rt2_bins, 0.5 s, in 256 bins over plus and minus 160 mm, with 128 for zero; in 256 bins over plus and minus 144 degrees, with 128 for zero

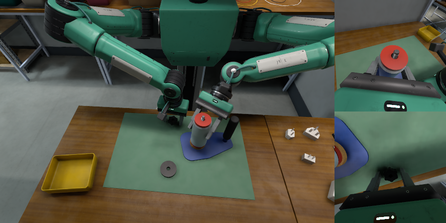R 483 -83 17, -1 -1 -100, -18 -98 1, 56. L 590 13 117, 69 -45 -57, -54 -84 1, 58. Base. Camera 910 -55 621, -61 -7 -79, -8 100 -3

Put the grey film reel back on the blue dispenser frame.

0 128 128 128 128 128 128 199 128 128 127 128 128 128 70 128 128 128
